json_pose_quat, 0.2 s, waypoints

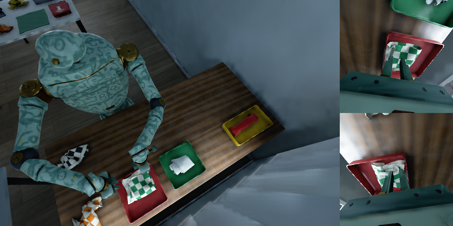R 625 -137 100, 13 17 -98, -99 0 -13, 16. L 624 23 109, 21 -18 -96, 98 1 21, 19. Base. Camera 763 118 1005, -37 21 -91, 50 87 0
{"right": {"position": [0.625, -0.137, 0.100], "rotation": [0.108, -0.707, 0.699, 0.015], "gripper": 0.016}, "left": {"position": [0.624, 0.023, 0.109], "rotation": [0.139, 0.703, 0.697, 0.012], "gripper": 0.019}, "base": [0.000, 0.000, 0.000]}

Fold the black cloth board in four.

{"right": {"position": [0.625, -0.138, 0.103], "rotation": [0.107, -0.707, 0.699, 0.016]}}
